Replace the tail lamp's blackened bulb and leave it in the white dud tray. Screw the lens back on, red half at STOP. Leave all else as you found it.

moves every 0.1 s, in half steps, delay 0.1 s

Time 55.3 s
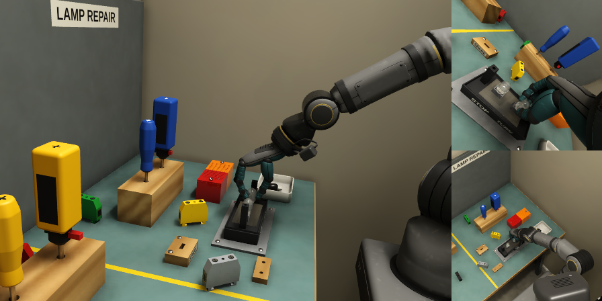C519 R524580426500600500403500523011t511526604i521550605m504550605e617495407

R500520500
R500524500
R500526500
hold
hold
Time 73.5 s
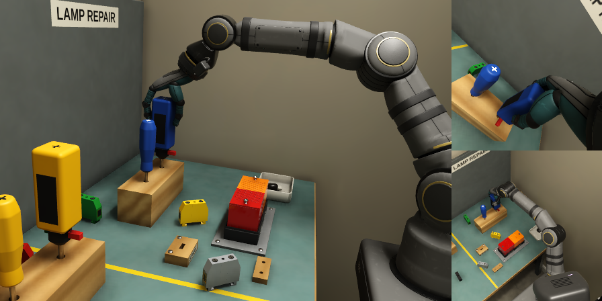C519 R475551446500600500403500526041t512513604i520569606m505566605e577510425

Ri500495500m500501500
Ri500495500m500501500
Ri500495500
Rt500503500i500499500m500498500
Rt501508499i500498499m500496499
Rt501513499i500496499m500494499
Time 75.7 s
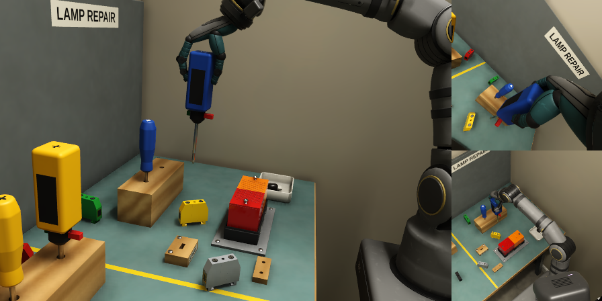C519 R495524426499600501403499524037t513514604i520563605m506564605e595496410

R555502447498500499500e507502316
R555494449
R564494441502498501500
R570496434500498500500
R561500442500498500500
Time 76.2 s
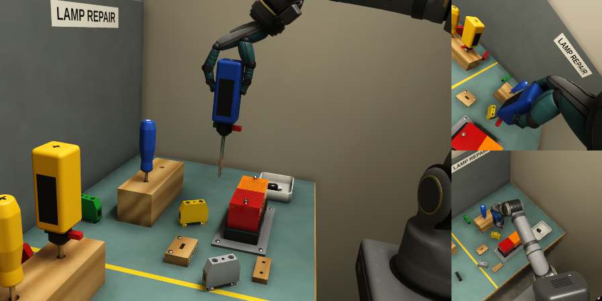C519 R508525413500600501403500524037t513514604i520563605m506564605e599495374

R543504460
R521508484
R507508495
hold
hold
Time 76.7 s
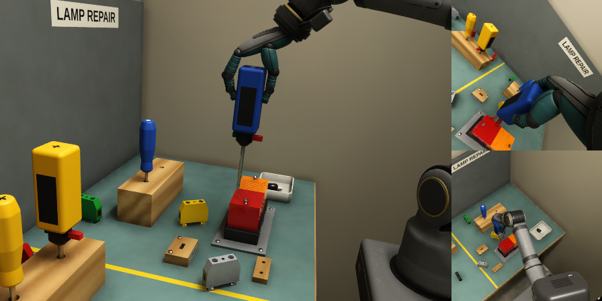C519 R515527406500600500403500523037t513514604i520563605m506564605e605500362

hold
R508502499
R517506496
R524510494
R521512494
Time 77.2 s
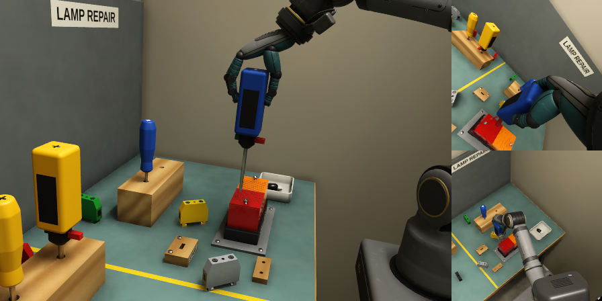C519 R517528405500600500403500523037t513514604i520563605m506564605e606500361

R513514497
R506514499
R502514501
R500512503
hold
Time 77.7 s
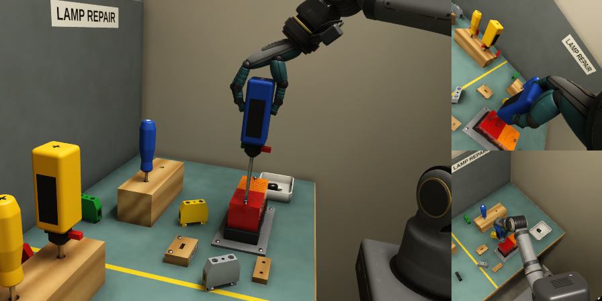C519 R519531404500600500403500523037t513514604i520563605m506564605e608502359

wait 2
R497506503498500499500t500519496i499490498m499492498
R496508505497500497500t501525494i499488497m499489497
R495512506i499487497
R495514506497500497500t502525493m500488497
R496514505
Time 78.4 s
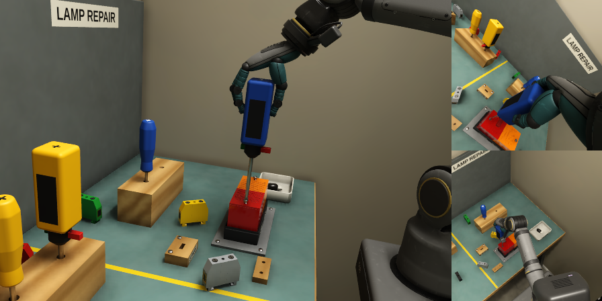C519 R519532405501600499403501523036t511514604i520563605m505563605e608501359

R497514503
R497514503
Rt504525494
R497516503
hold
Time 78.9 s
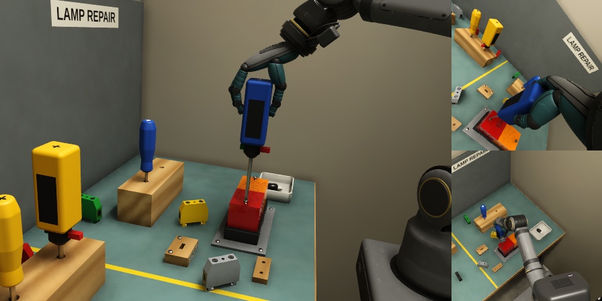C519 R519532405501600499403501523036t511514604i520563605m506563605e608501360

hold
hold
R499516502
hold
hold
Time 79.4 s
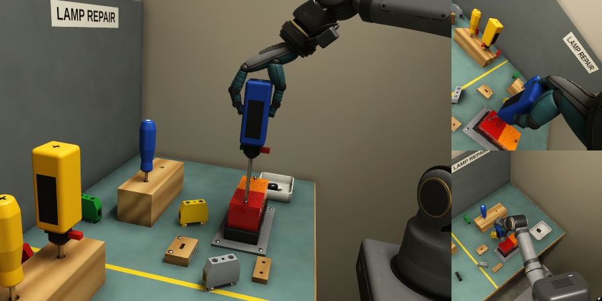C519 R519532405501600499403501523036t511514604i520562605m506563605e607501360

hold
hold
Rt505526494
hold
hold
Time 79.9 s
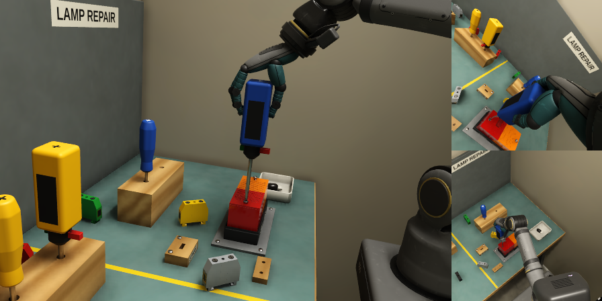C519 R519532405501600499403501523036t512514604i520563605m506563605e608501360

hold
hold
hold
R497512503500500497500
Rt513526494i498490498
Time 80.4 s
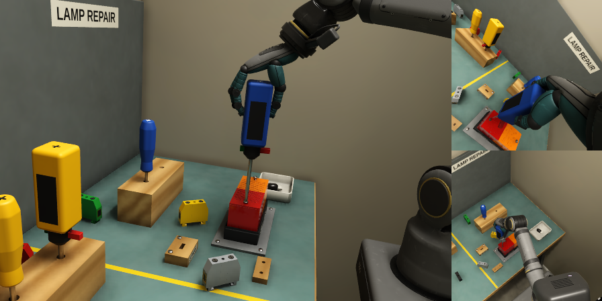C519 R519533405501600499403501522035t505514603i521561605m507564605e608501360

Rt517526494m497486496
Rt519526494m497485496
R499512504t520526493
Rt521527493
R500512503500502497500t520525494m497487497
R500512503500490497500t519522496i497493499m497488498
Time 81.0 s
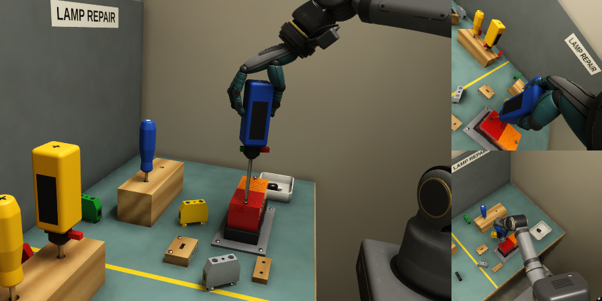C519 R519533405501600499402501521035t503515603i521560605m507565605e608501360

R500510503500476497500t518519497m497489498
R499510504501464498500t517518497i497494499m497490498e496488523
R497508503498460499500t515517498e491490521
R499508502498458499500t513516498e485490518
R499506502498460499500i499493499m499492499e482492519
